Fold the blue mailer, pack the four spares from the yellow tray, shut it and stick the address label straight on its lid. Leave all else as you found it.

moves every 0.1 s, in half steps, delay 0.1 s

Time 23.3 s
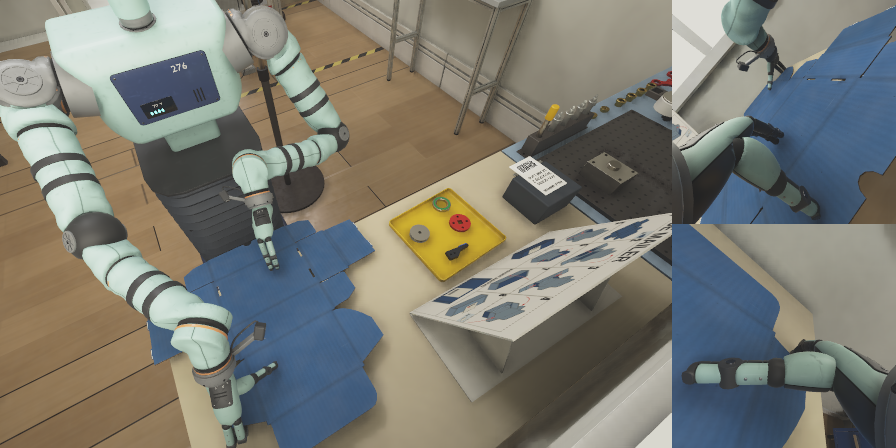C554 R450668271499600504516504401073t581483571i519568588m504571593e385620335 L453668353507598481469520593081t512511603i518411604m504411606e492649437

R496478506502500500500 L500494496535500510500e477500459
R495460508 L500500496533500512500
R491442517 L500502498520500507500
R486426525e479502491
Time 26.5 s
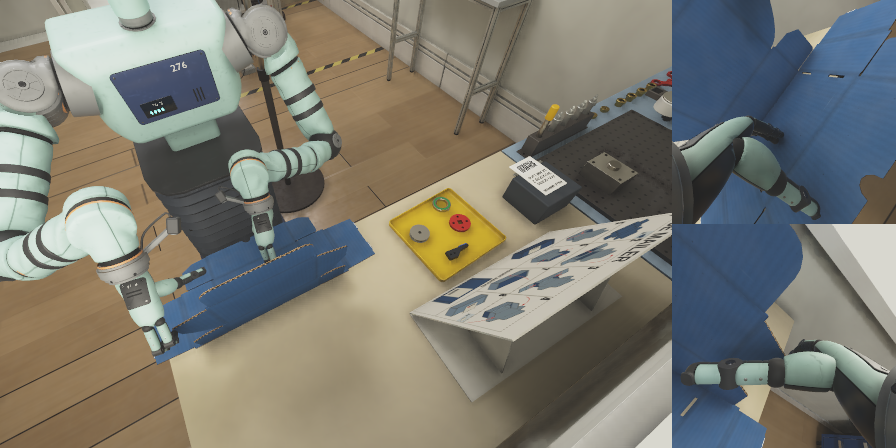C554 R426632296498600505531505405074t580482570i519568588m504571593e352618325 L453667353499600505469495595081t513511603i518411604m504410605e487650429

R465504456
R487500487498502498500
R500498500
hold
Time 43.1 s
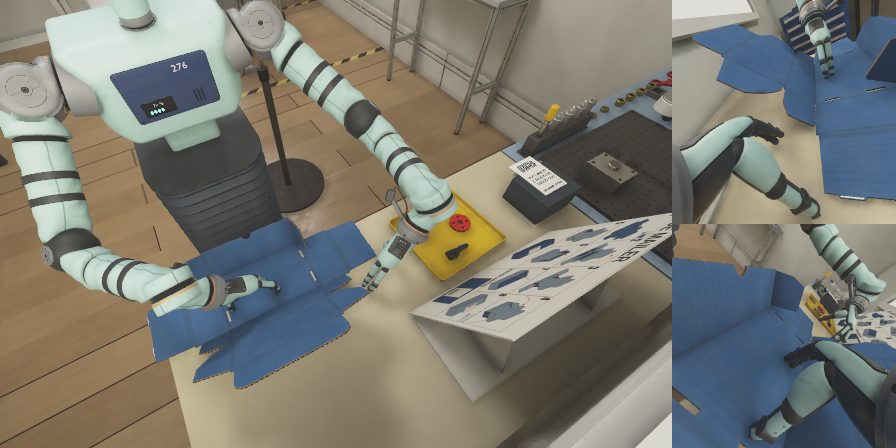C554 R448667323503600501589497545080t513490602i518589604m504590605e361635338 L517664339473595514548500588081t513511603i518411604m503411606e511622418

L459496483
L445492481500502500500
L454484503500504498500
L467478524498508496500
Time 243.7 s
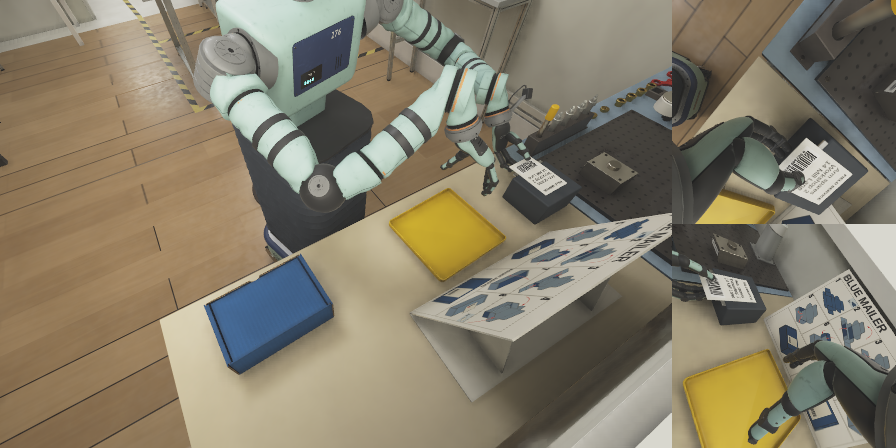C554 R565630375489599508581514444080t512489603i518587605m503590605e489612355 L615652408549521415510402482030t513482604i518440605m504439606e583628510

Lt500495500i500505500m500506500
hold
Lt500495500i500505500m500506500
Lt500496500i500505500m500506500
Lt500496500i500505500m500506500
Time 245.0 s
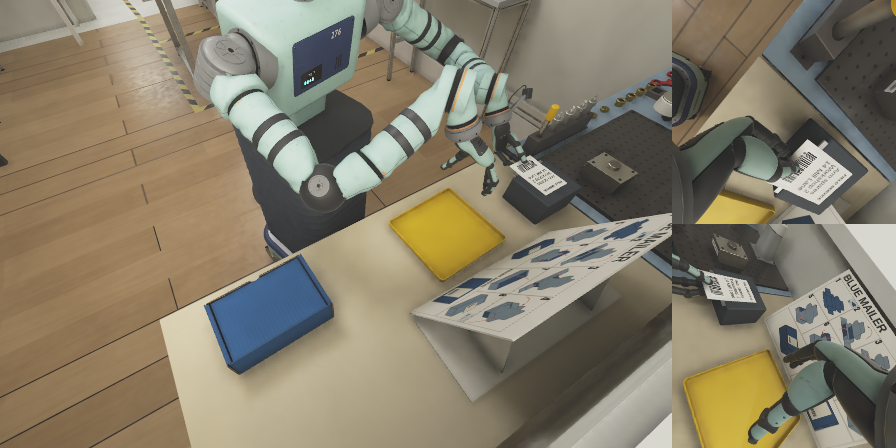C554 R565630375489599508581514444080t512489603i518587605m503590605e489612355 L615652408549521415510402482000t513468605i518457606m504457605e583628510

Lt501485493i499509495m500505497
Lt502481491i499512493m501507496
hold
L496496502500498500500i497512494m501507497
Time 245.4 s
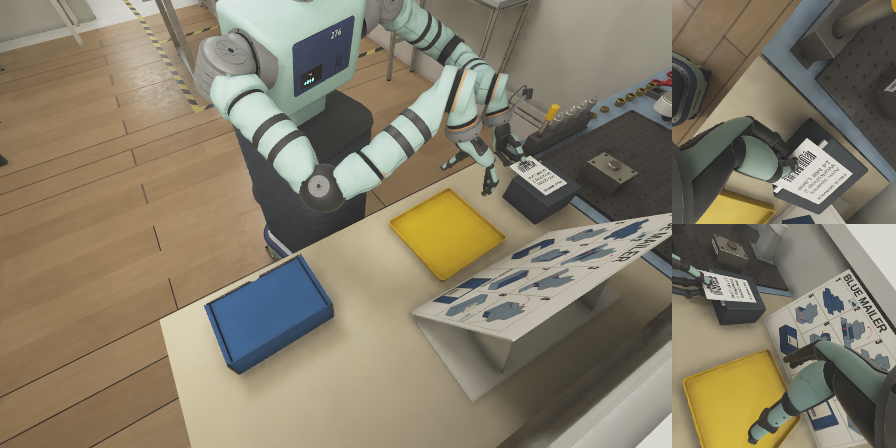C554 R565630375489599508581514444080t512489603i518587605m503590605e489612355 L615652407549521415510402482000t514466604i521458605m504458604e583628510

Lt501482492i495510495e496508496
Lt501481492i494509496
Lm499508496
hold
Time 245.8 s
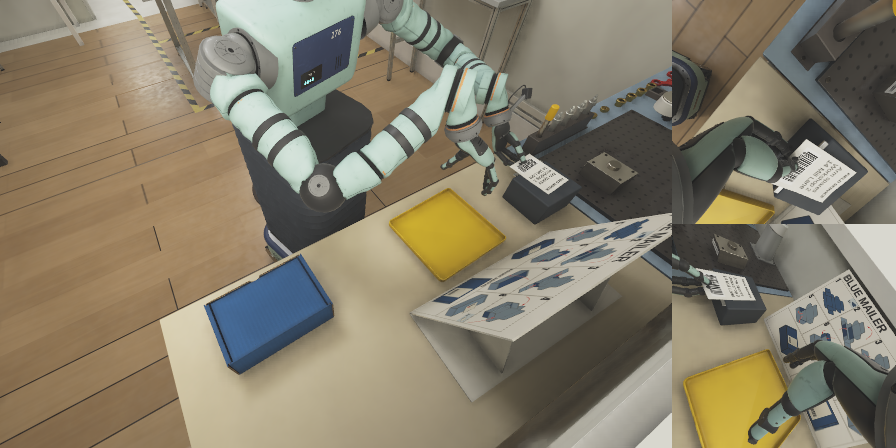C554 R565630375489599508581514444080t512489603i518587605m503590605e489612355 L615652408549521416510402482000t512466604i518458605m505457605e583629510

hold
L498476496
L500458492
L501458490
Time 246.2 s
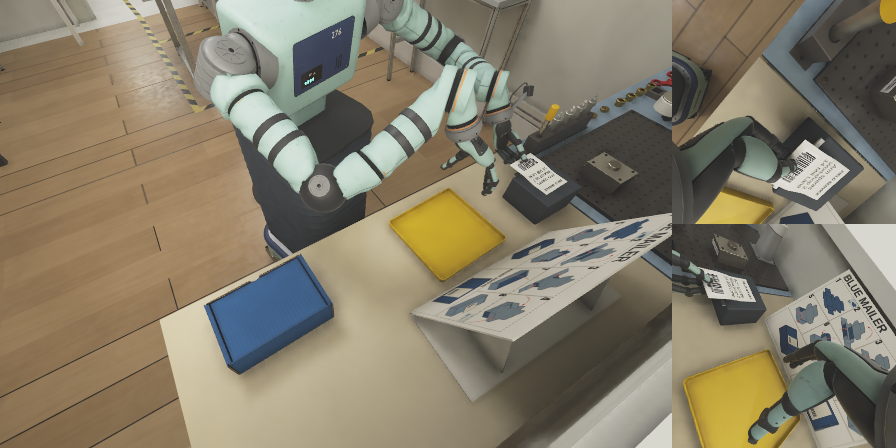C554 R565630375489599508581514444080t512489603i518587605m503590605e489612355 L615649407549521416510402482000t511466604i515458605m502457605e583628509

L501460492
L503458490
L505456488
L505450490e515482479
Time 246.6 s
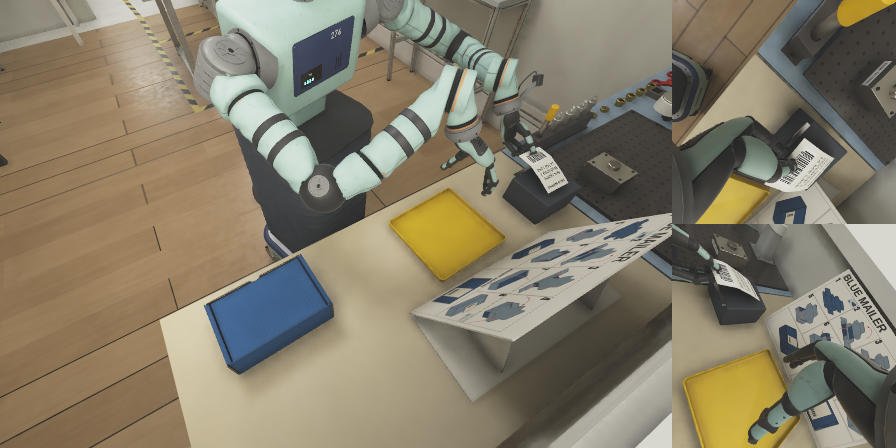C554 R565630375489599508581514444080t512489603i518587605m503590605e489612355 L616640405549521416511402482000t512466604i515458605m502458605e587624507

L503448492
L500466494
hold
L498496500
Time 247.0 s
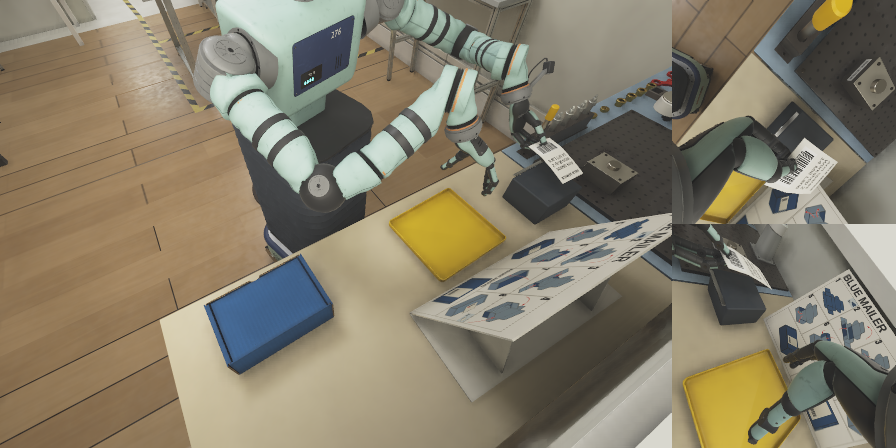C554 R565630375489599508581514444080t512489603i518587605m503590605e489612355 L617633403549521416511402482000t512466604i515458605m502459605e590620504

hold
R494496494500496500500 L492496497
R480498463500482498500 L466494472
R463500428500466498500 L441490448
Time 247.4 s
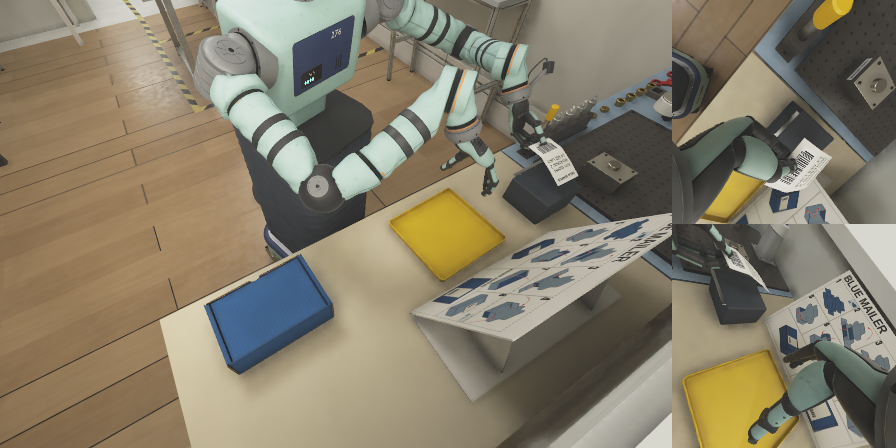C554 R565630374489599507583514446080t512489603i518587605m503590605e488612354 L616633402549521416511402482000t512466604i515458605m502459605e590620503

R454500413500458498500 L428488434e499516424
R452500411500456496500 L426488434500498500500e493518418
R454500413500456496500 L428488438e489514419
R457500415498456498500 L428488438
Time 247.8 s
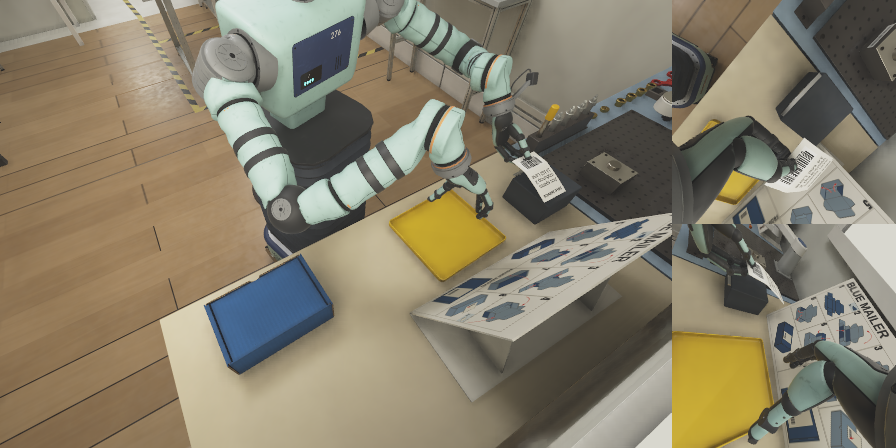C554 R555631354489599504596511475080t512489603i518587605m503590605e474617346 L601631388550521416511402482000t512466604i515458605m502459605e590623488

R457500415498456498500 L428490438
R457500415500456498500e467502488 L430490438
R456502413500456498500e477500491 L428490438500498500500
R461500420498460498500 L428490438t503483493i502512495m502507496
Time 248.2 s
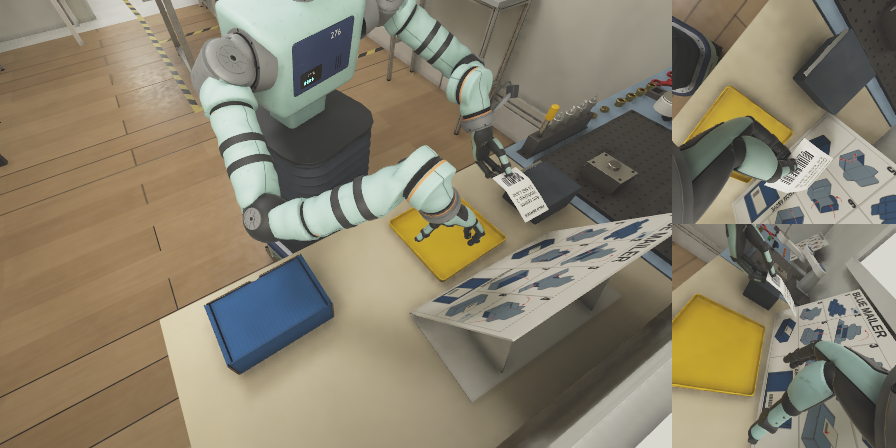C554 R546632335490600500599509509080t512489603i518587605m503590605e464618342 L585629374551521416511402482000t512466604i515458605m502459605e586624470

R475498451498476498500 L430488438
L434488444e459496428
L458492471t500482492i496508496
L486496495
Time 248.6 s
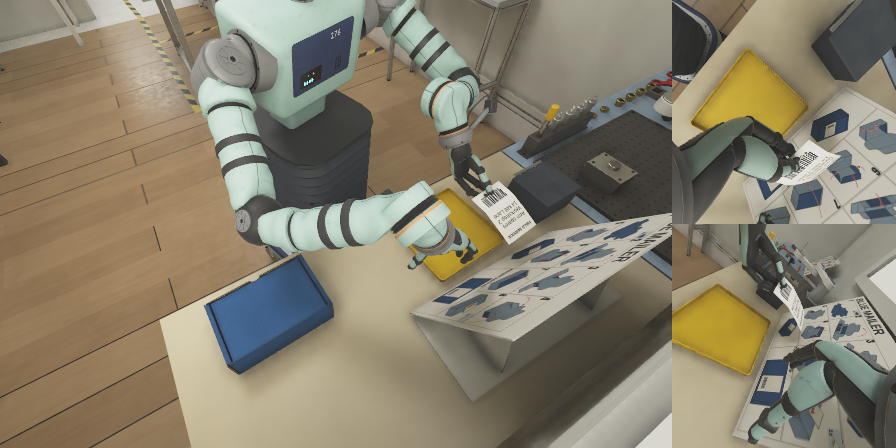C554 R542632325492600499597508523080t512489603i518587605m503590605e461616340 L571628361551521417511402482000t514467604i522460604m505458605e578623452

hold
hold
Li498511495m499508495
hold
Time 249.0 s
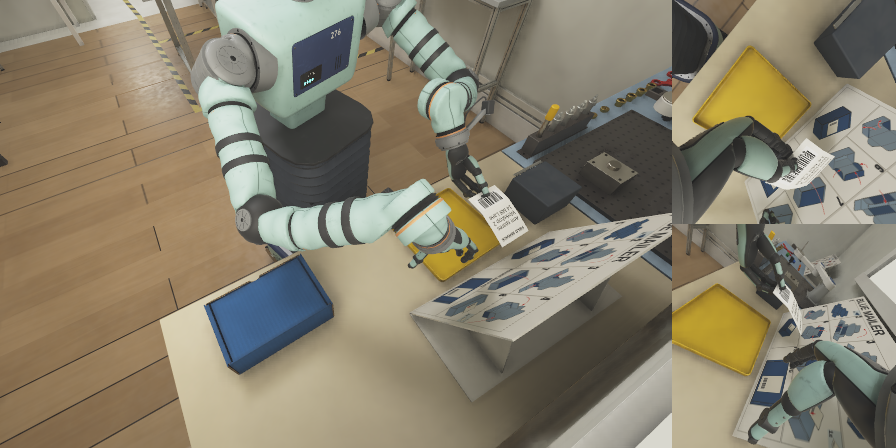C554 R542632326492600498597509523080t512489603i518587605m503590605e461616340 L570628361551521417511402482000t513466604i518458605m505458605e577623451

L500496504
R500496504 Li502513494m502506497
L500496504
hold
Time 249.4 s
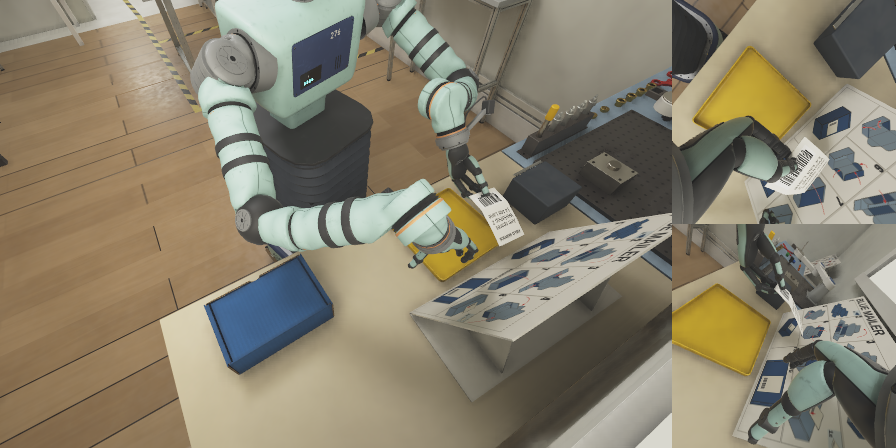C554 R542632326492600498597509523080t512489603i518587605m503590605e461616340 L570628361551521417511402482000t513466604i518458605m502459604e577623451

Li496509496
hold
B499498500
Li499511495m501507496 B497493500
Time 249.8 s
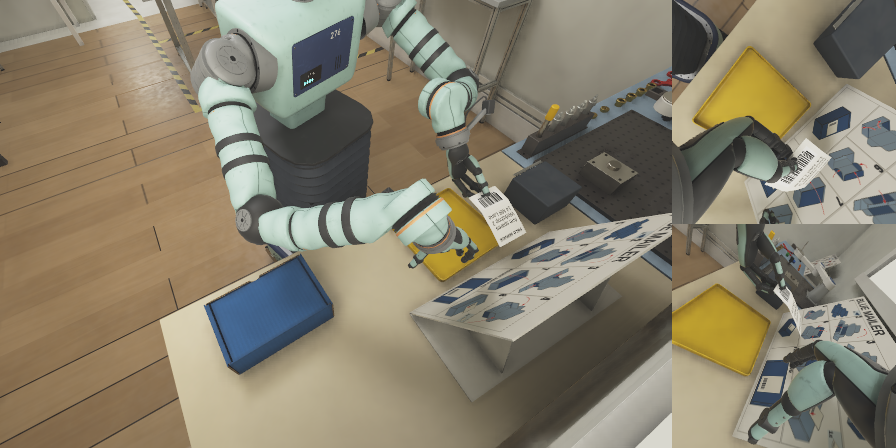C554 R542632326492600498597509523080t512489603i518587605m503590605e461616340 L571628361551521417511402482000t512466604i516458605m503459605e577623451

B494486500
B490479500
B487472500
B484465500
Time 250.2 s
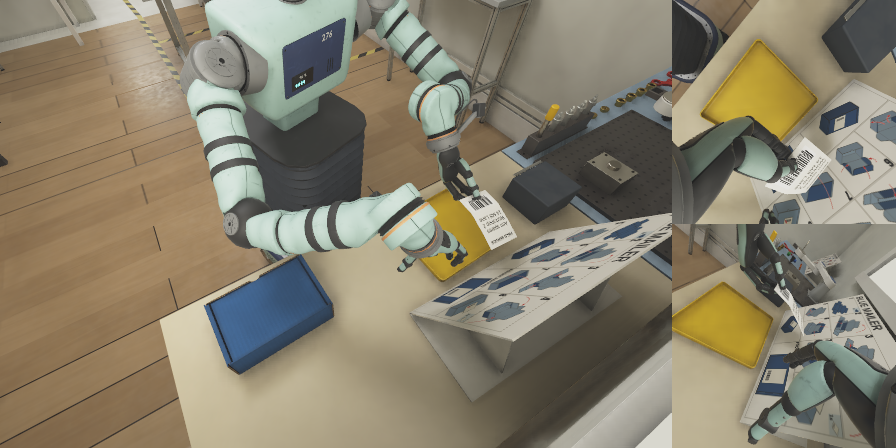C554 R535632323491600498597509523080t512489603i518587605m503590605e455616338 L564628359551521417511402482000t512466604i515458605m503459604e571623449

B481458500
B479453500
L496496500500498500500 B477449500
Li501512494 B475445500
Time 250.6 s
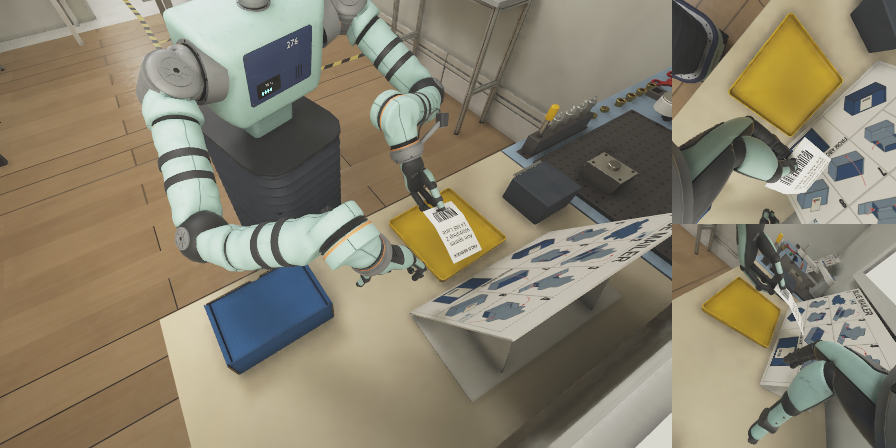C554 R515632316492600498597509523080t512489603i518587605m503590605e437616331 L544628351551521417511402482000t512466604i515458605m503459604e553623442

B473441500
B472439499
B471438499
B471437500
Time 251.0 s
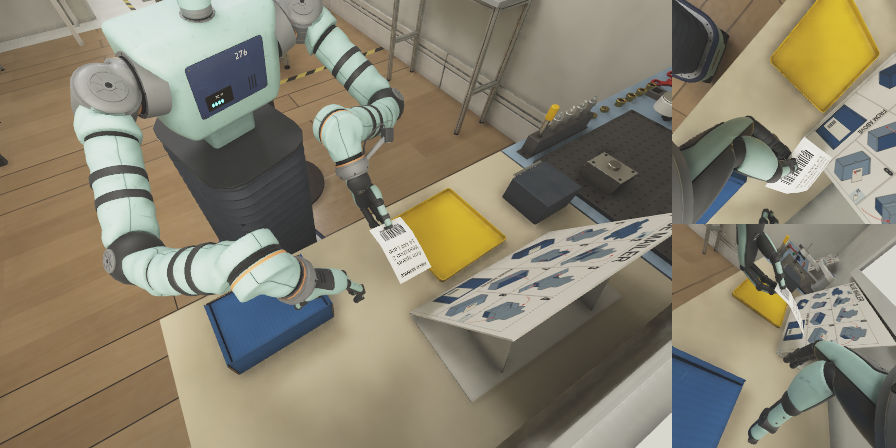C554 R487632306492600498597509523080t512489603i518587605m503590605e410616322 L516627341552521417511402482000t512466604i515458605m503459604e526623432

B471437500
B472438500
B473441500
B474444500
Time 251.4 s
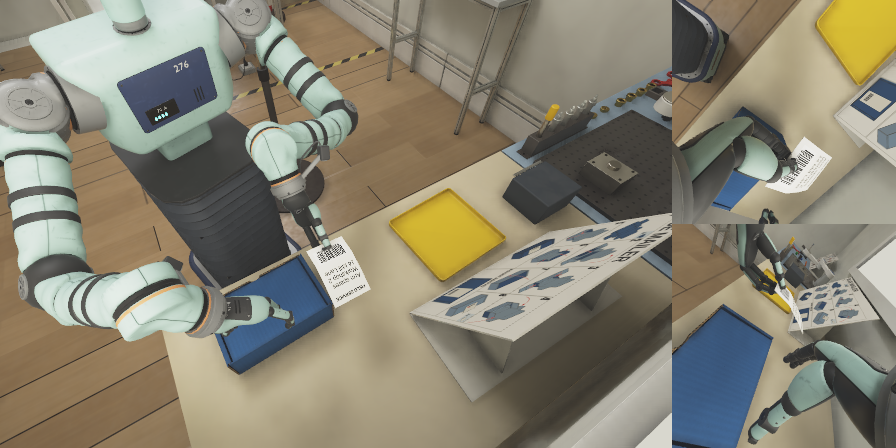C554 R459632295492600498597508523080t512489603i518587605m503590605e381616311 L487627330552521417511402482000t512466604i515458605m503459604e497623421

B476447500
B478452500
B481458499
L504498504 B483463499
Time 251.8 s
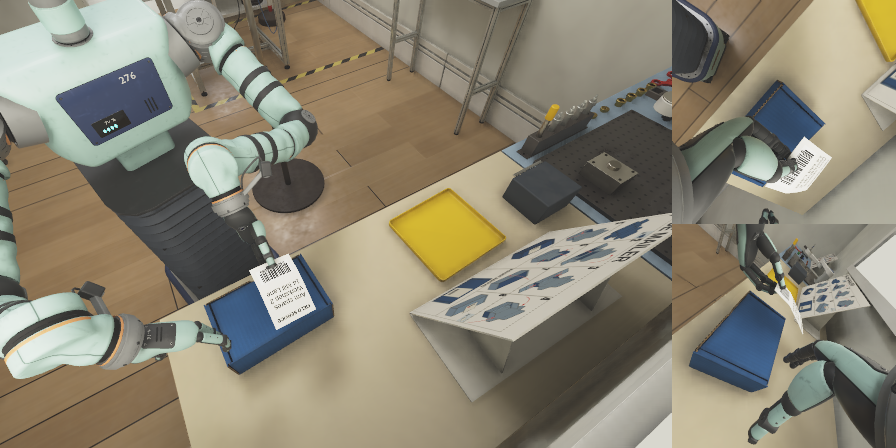C554 R435632286492600498597508523080t512489603i518587605m503590605e357616302 L464627322552521417511402482000t512466604i515458605m503459604e473623413

Lt501483493 B486470500
B489477500
B493484500
B496491500
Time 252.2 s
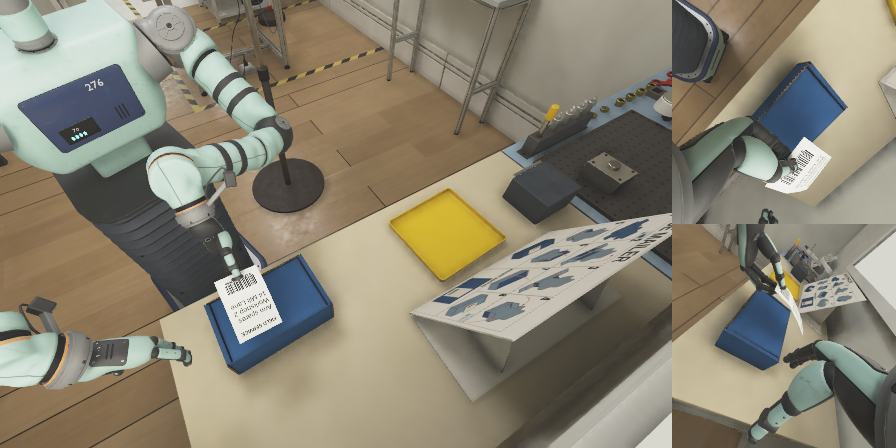C554 R422632282492600498597508523080t512489603i518587605m503590605e343616297 L451627317552521417511402482000t512466604i515458605m503459604e459623407

hold
hold
hold
hold
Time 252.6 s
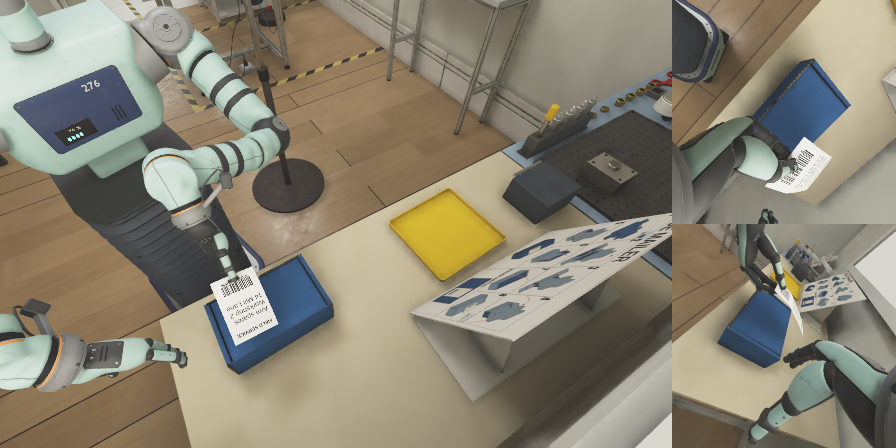C554 R421632281492600498597509523080t512489603i518587605m503590605e341616296 L450628316551521417511402482000t512466604i515458605m503459604e456623406

hold
L500514508512500497500
L505532514524502495500t500483493
L507538514526502494500
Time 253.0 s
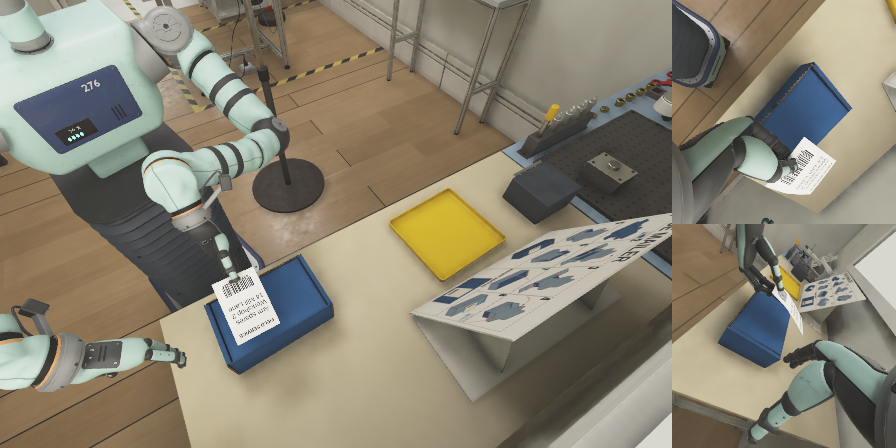C554 R421632281492600498597508523080t512489603i518587605m503590605e340616296 L450630317552525418509403476000t512466604i515458605m503459604e456623406

R506498506 L505538514524500495500
R529506522 L503532510516500497500
R557514541 L500524506
R569516550 L498518506
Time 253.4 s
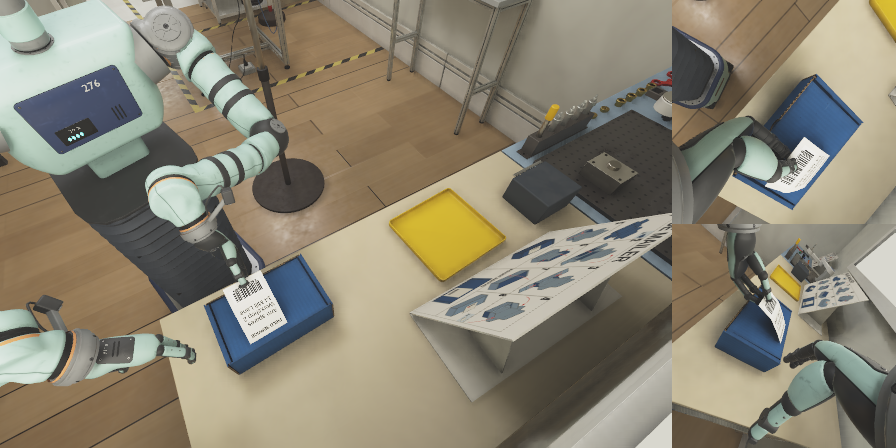C554 R426634284491600498597509523080t512489603i518587605m503590605e343616297 L451639319552535422506408462000t512466604i515458605m503459604e456623405

R571518552 L499512508
R569518550498498498500 L496510506
R567520548 L496510504
R557534541
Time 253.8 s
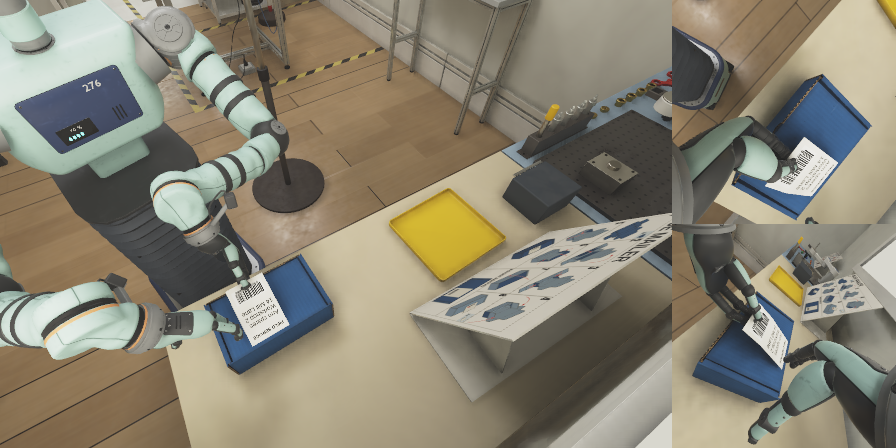C554 R442638295491600498597509524080t512489603i518587605m503590605e355617303 L451643320552535422506408462000t512466604i515458605m503459604e455625407

R542544531
R523536519
R506522506
R498516502
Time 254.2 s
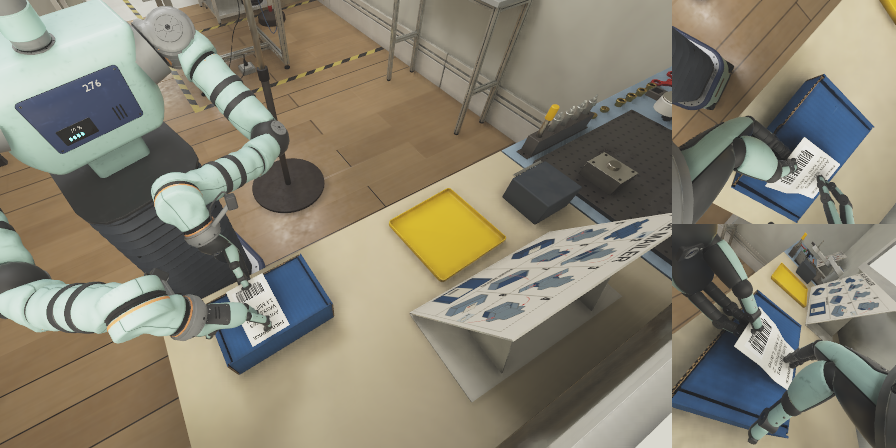C554 R450647300491600498597509524080t512489603i518587605m503590605e362618309 L451643320552535422506408462000t512466604i515458605m503459604e455625407

R496512502
hold
Rm501500501
R498506500500500504500
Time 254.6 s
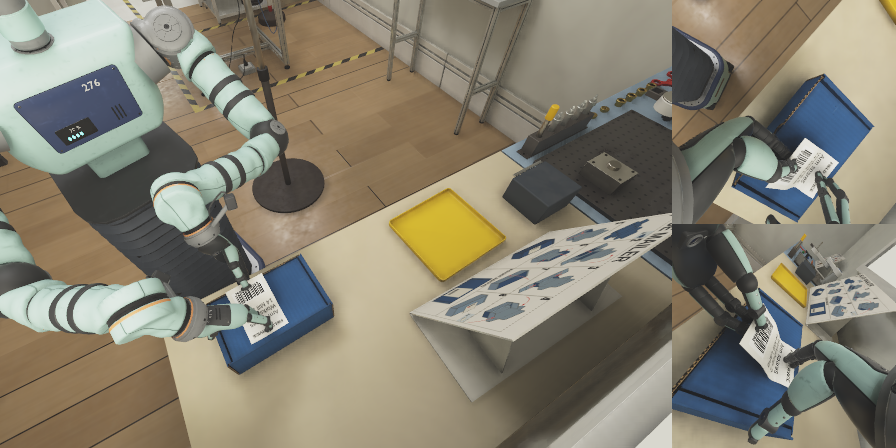C554 R449648300493600497597507524080t512489603i518587605m503590604e362619309 L451643320552535422506408462000t512466604i515458605m503459604e455625407

R498506500
Lt499482492
Lt499487495i501510496m501505497
Rm501500502 Lt500495499i501503499m500502499
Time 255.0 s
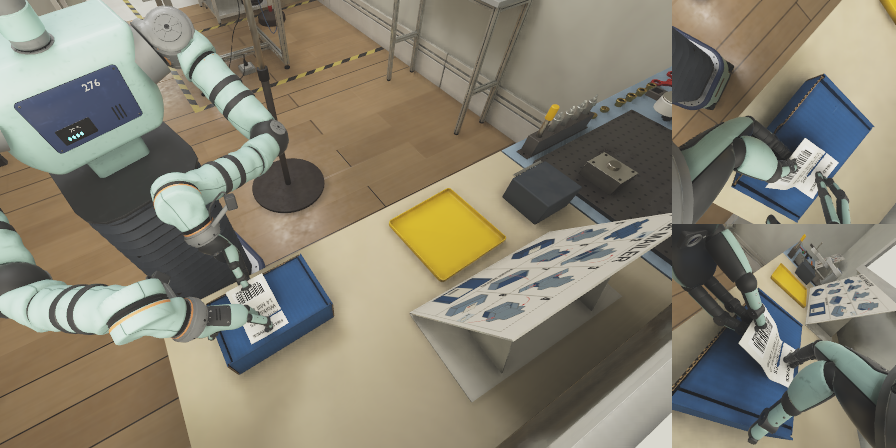C554 R450648300494600498597507524080t512489603i518587605m503589604e362619309 L451643320552535422506408462000t512466604i515458605m503459604e455625407

Lt500501500i500499500m500499500
Lt500501500
L500498502t500502500i499498500m500498500
Lt500502500i499497500m500498500
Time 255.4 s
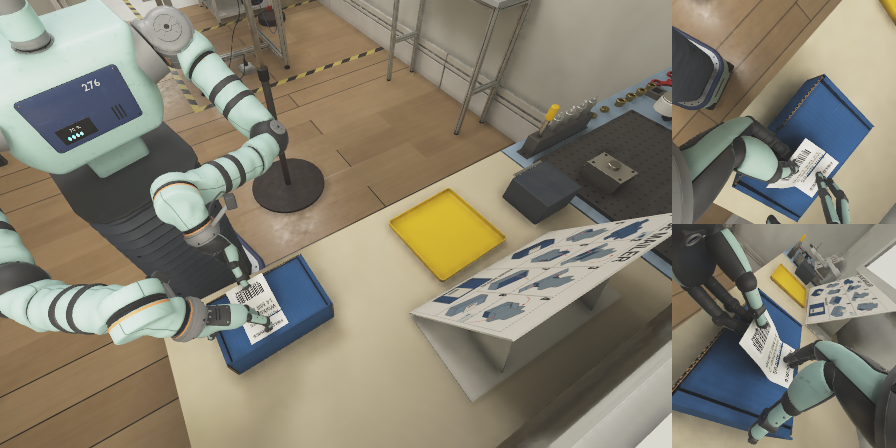C554 R450648300494600498597507524080t512489603i518587605m503589605e362619309 L451643320552535422506408462000t512468605i516457605m502458605e455625407

Lt500505500i499493500m500492500
Lt500506500i500489500m500490500
Li501489500m501492500
Lt501503500i503491500
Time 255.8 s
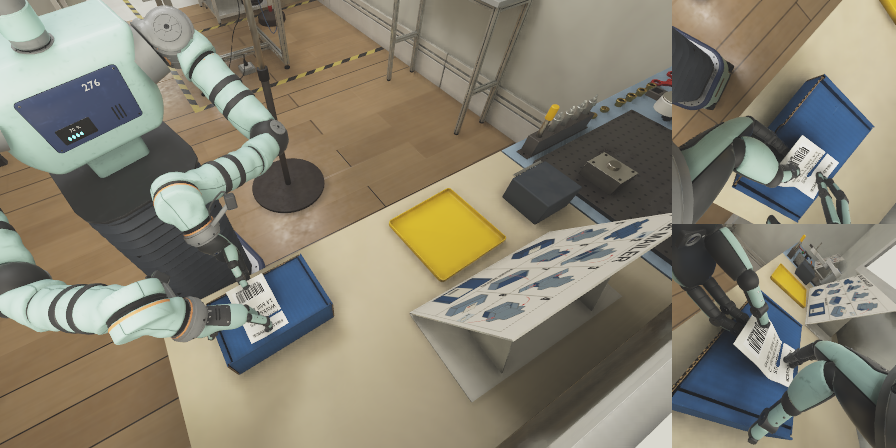C554 R450648300494600498597507524080t512489603i518587605m504590605e362619309 L451643320552535422506408462012t512473605i515448605m502449605e455625407

hold
Li503498501
Li501503501m500499501
hold
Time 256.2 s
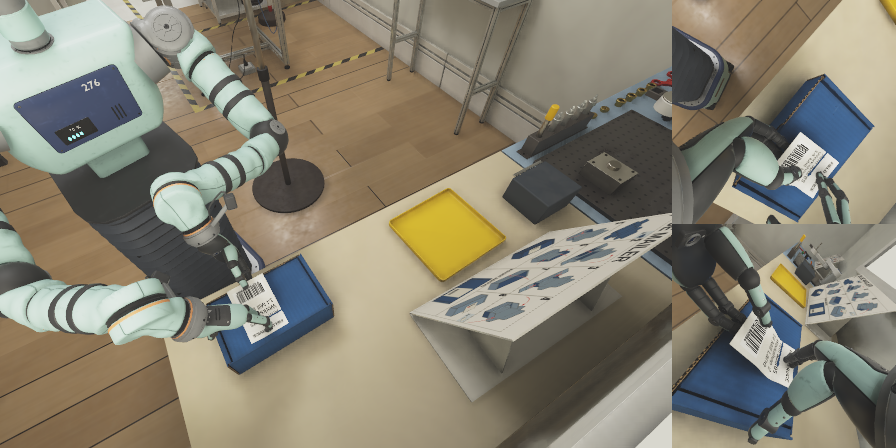C554 R450648300494600498597506524080t512489603i518587605m504590605e362619309 L451643320552535422506408462018t513475604i518442605m503447605e455625407

Li499504500
hold
hold
hold
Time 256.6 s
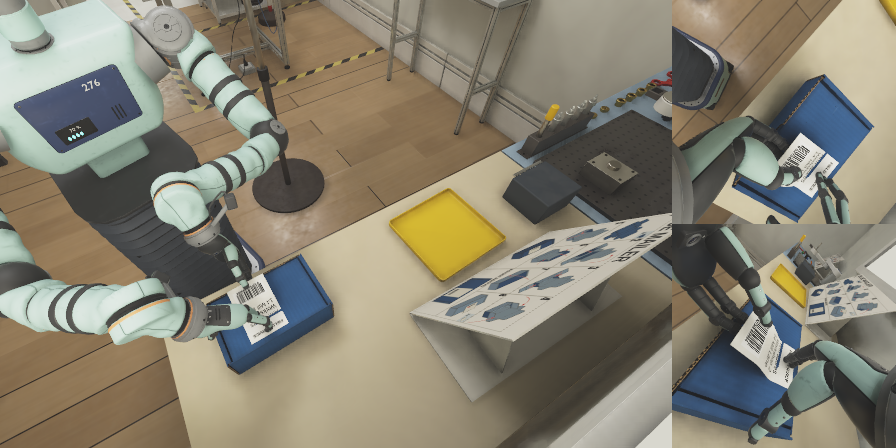C554 R450648300494600498597507524080t512489603i518587605m504590606e362619309 L451643320552535422506408462016t513475604i518446605m503446606e455625407

Rm500501500 L500498500
Rm500501500
Rm500501500 L498498500
Rm500500501 L498498500
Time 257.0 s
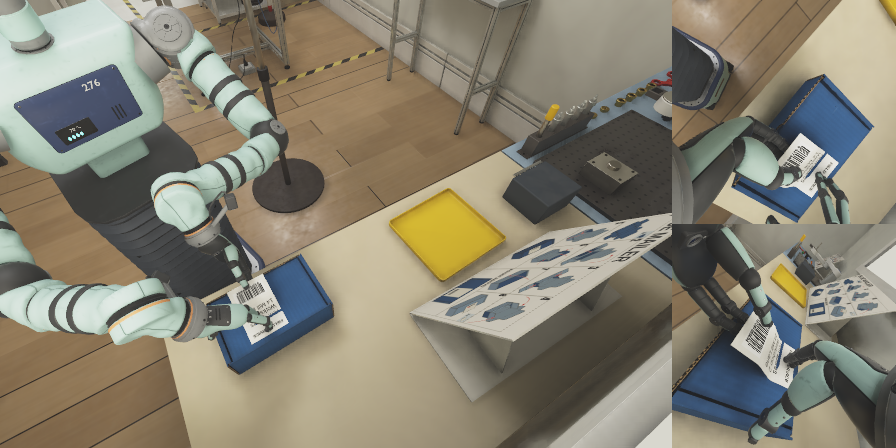C554 R450648300494600498597507524080t512489603i518587605m504590605e362619309 L451643320552535422506408462016t513475604i518446605m503446606e455625407

hold
L496498504t500504500i500496500m500496500
L489498517
L480494531
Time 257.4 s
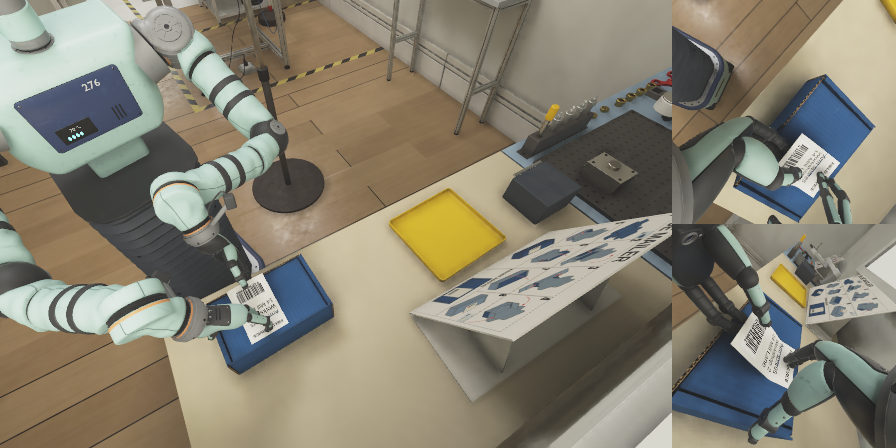C554 R450648300494600498597507524080t512489603i518587605m503590605e362619309 L450643321552535422506408462020t513477605i518445605m503444606e455625407

L473488544e497518516
L465478554e495518516
L458460565e501506512
L460456559e516484505
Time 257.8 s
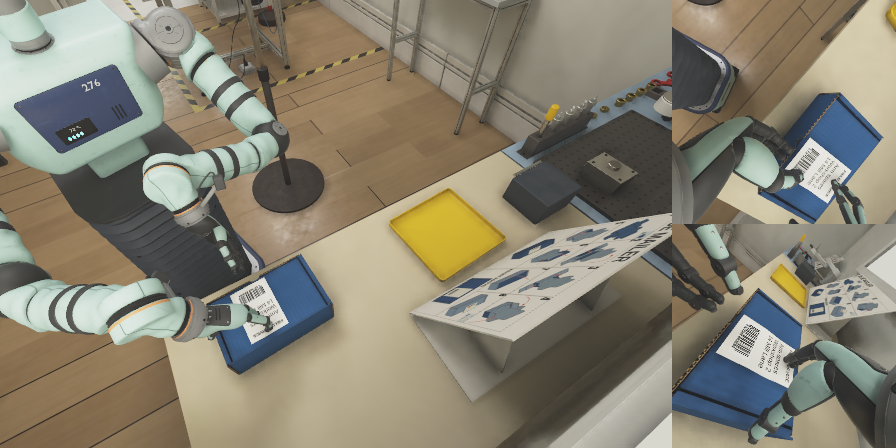C554 R450648300494600498597507524080t512489603i518587605m503590605e362619309 L443640332552535422506407463024t513479605i518442605m503442606e455629411

L478474531
hold
hold
hold
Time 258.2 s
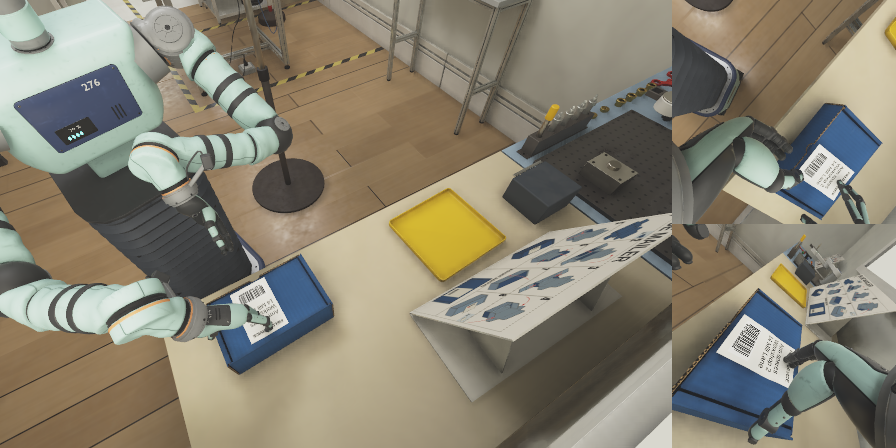C554 R450648300494600498597507524080t512489603i518587605m503590605e362619309 L439635337552535422506407463024t513479605i518442605m503442606e457627412

R496494502
R493482508
R478480533m500499500
R463486556e474530502
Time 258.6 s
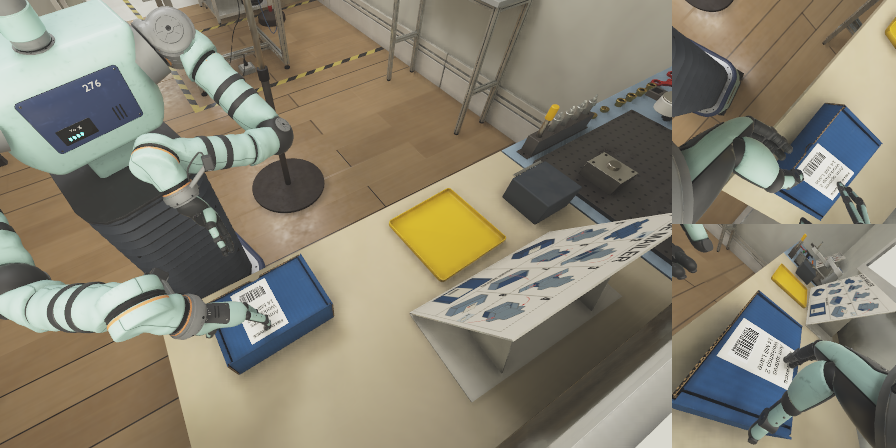C554 R449646301492600498597508524080t512489603i518587605m503590606e362619309 L440636337552535422507408462024t513479605i518442605m503442606e457627411

R469500546m500500499
R483512523
R495518508
R500516502 L500498502
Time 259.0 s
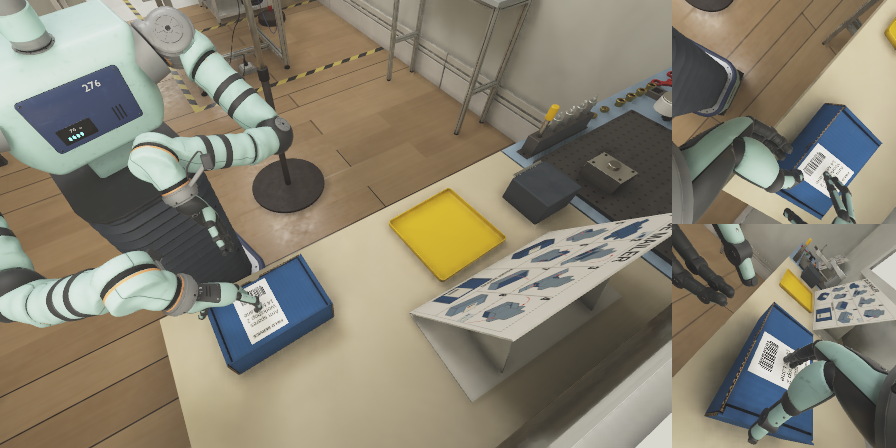C554 R443647309492600497597509524080t512489603i518587605m503590605e357625309 L439635337552535422506408462024t513479605i518442605m503442606e457626411

R500508500
R496504500
R496492502m500501501
R495480508
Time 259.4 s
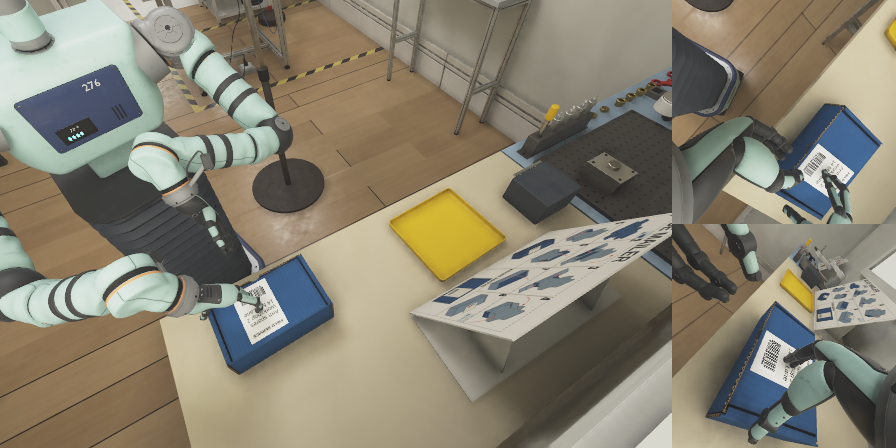C554 R443648309492600498597508524080t512489603i518587605m503590605e356626310 L439635338552535422506408462024t513479605i518442605m503442606e457626412

R480478531
R465486552
R471500544
R485512523
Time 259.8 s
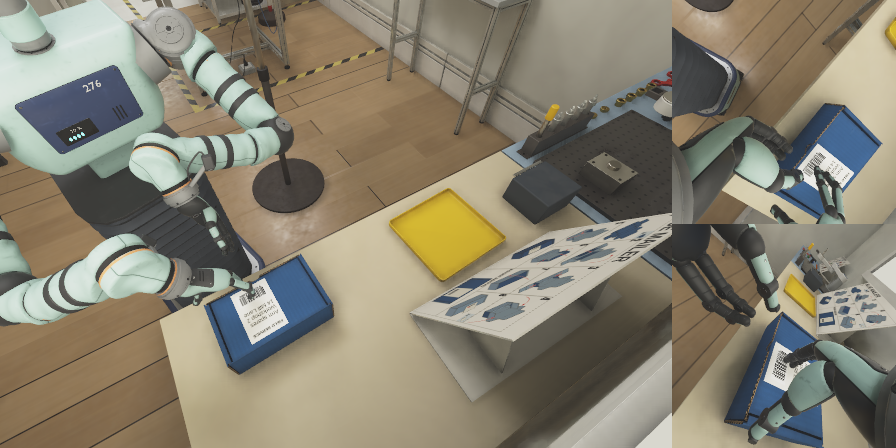C554 R439646316492600497597508524080t512489603i518587605m503590605e354627309 L439635337552535422506408462024t513479605i518442605m503442606e457626411

R497518508
R500518502
R498510500
R496504500
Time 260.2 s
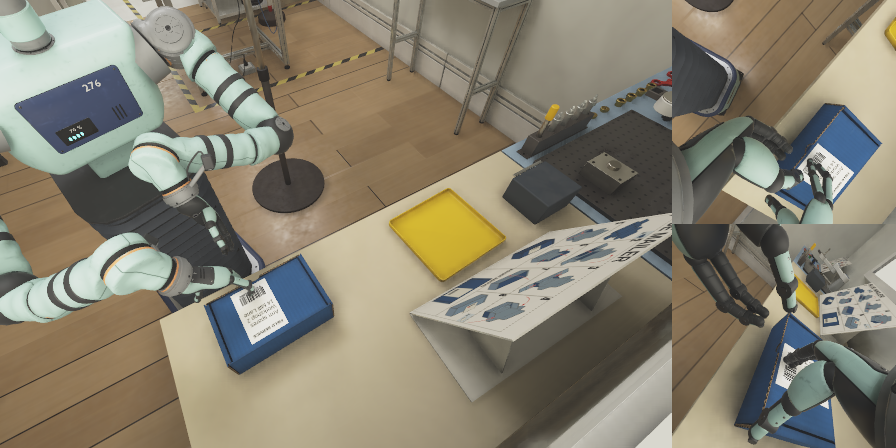C554 R438649318492600498597508524080t512489603i518587605m503590605e352629310 L439635337552535422506408462024t513479605i518442605m503442606e457626411

R498490500
R498470500m500499500
R488446493m500499500e505476486
R473432484e495472476
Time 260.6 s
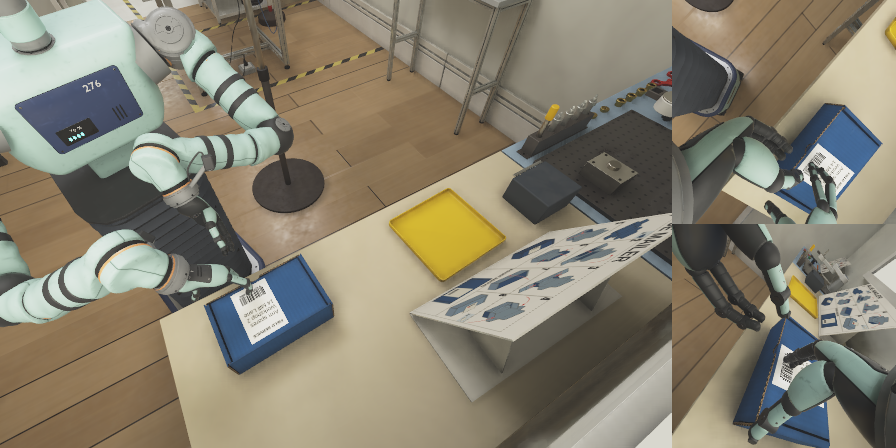C554 R438645318492600498597509524080t512489603i518587605m503590605e352628309 L440635337552535422506408462024t513479605i518442605m503442606e457627411

R452444471e474478470
R437464456
R431474448
R429478448
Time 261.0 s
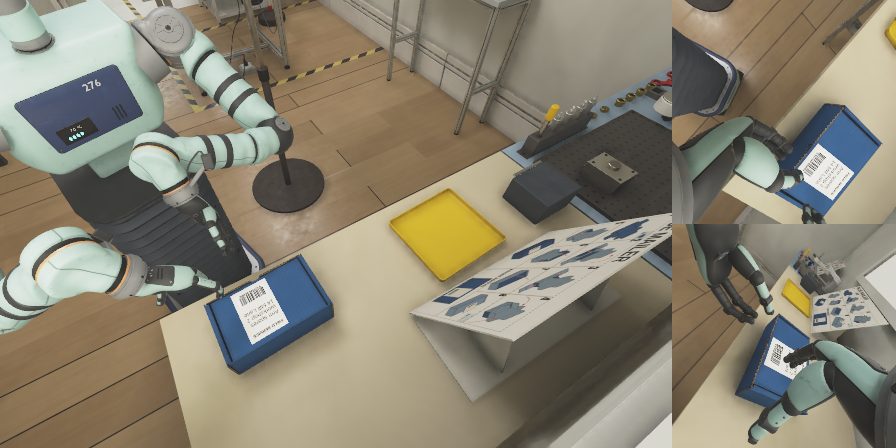C554 R427634310492600497597508524080t512489603i518587605m503590605e346623302 L439635337552535422506408462024t513479605i518442605m503442606e457626412

R429476450
R433478454e445490481
R458486473
R488494493
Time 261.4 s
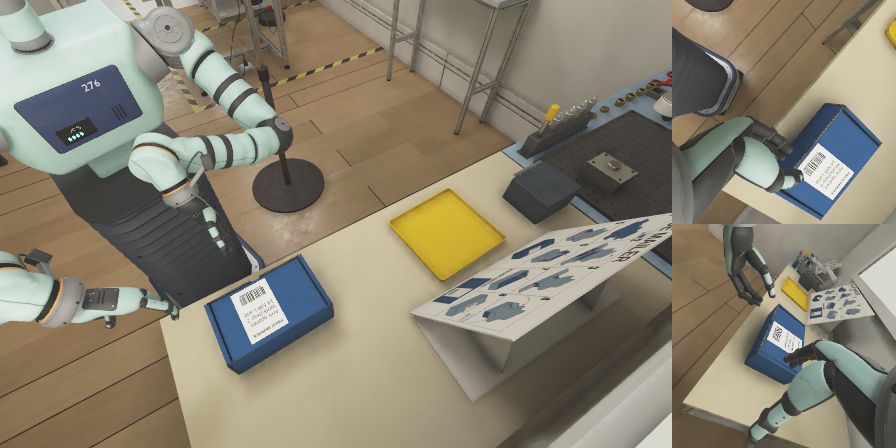C554 R412630299492600498597508524080t512489603i518587605m503590605e332621296 L439635337552535422506408462024t513479605i518442605m503442606e457626412

hold
R500498502
L498494504t500502500i500498500m500498500
L493486508t500507500i500493500m500493500
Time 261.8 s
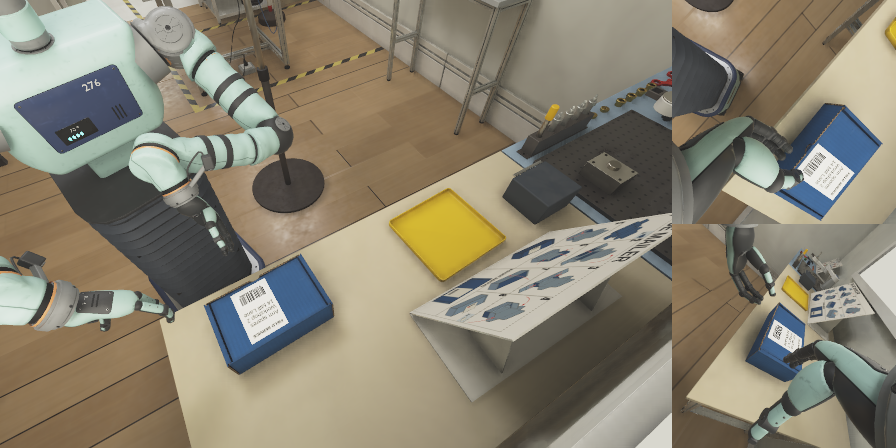C554 R412630299492600498597509524080t512489603i518587605m503590605e331620296 L439635337552535422506408462024t513479605i518442605m503442606e457626412

L491480513t500513500i500487500m500487500e518472495
L491478517t500517500i500484500m500484500e526462494
L491476517t500517500i500484500m500484500e524460493
L491476515e520460493
